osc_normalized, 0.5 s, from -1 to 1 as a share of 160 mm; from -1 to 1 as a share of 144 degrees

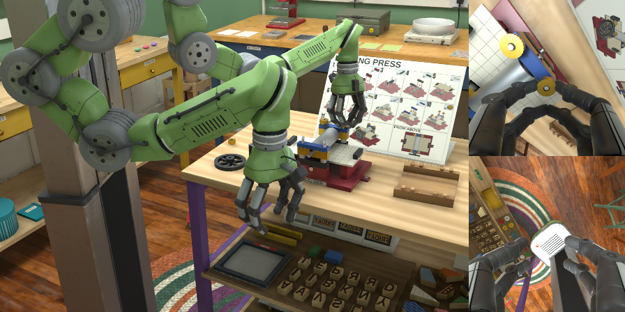R 343 -192 196, 0 0 -100, -65 -76 0, 48, tips 18 -32 146, 18 32 147, -18 32 146, -18 -32 147. L 466 441 137, 6 -10 -99, 84 55 0, 18, tips 19 16 147, 18 -18 146, -18 -5 143, -18 5 142. Base. Camera 479 -991 715, -22 87 -43, 97 23 -4

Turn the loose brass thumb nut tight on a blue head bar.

[0.000, 0.000, 0.000, 0.000, 0.000, 0.000, 0.24, 0.000, 0.000, 0.000, 0.000, 0.000, 0.000, 0.000, 0.000, 0.000, 0.000, 0.000, 0.000, -0.110, 0.004, 0.005, -0.003, 0.002, -0.419, 0.96, 0.000, 0.000, 0.000, 0.000, 0.000, 0.000, 0.000, 0.000, 0.000, 0.000, 0.000, 0.000, 0.000, 0.000, 0.000]
